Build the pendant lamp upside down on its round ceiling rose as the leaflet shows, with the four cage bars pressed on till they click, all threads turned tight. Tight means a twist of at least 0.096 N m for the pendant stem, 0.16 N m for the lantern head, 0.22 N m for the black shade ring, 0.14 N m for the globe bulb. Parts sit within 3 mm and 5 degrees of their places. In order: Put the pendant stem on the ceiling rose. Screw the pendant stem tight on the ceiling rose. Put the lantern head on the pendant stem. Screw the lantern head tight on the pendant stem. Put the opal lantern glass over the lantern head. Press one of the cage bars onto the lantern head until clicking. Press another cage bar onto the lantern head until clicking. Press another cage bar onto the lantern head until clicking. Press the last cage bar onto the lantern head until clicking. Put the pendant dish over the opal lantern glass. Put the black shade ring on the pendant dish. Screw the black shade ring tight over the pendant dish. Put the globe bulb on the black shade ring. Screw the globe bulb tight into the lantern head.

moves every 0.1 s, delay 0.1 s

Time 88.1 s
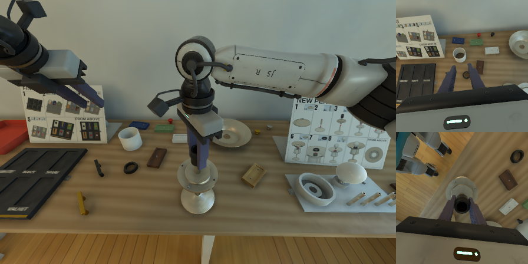C539 R502583318500600500461500592039e574523300 L424552347494582557600500510037e377514256 E500539

R500503500500555500500
R500503500500555501500
R500503500500555501500e501492498
R500503500500555500500
R500503500500555500500
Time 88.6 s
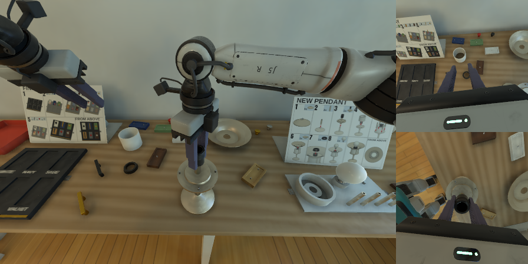C539 R502583318500600500560500580039e574519299 L424552347494582557600500510037e377514256 E500539

R500503500500555500500
R500503500500555500500
R500503500500555500500
R500503500500555500500e500488496
R500503500500555500500
